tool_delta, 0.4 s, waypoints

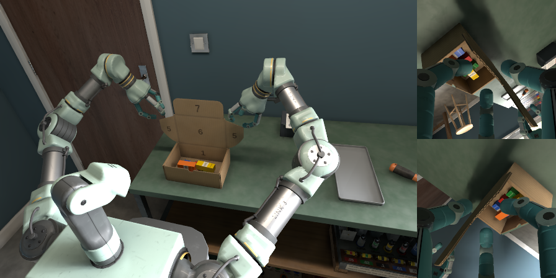R 68 529 796, -39 85 34, -28 24 -93, 39, tips 0 -27 147, 24 13 147, -24 13 146. L -240 529 886, 51 86 7, 26 -23 94, 39, tips 0 28 146, 24 -14 147, -24 -14 147. Base. Camera 1580, -5 61 79, 100 9 0

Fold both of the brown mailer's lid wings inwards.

R533517562500500500501t500500500i499500500m501499501 L533483562500500499499t500500500i500500500m500500500 B500500500
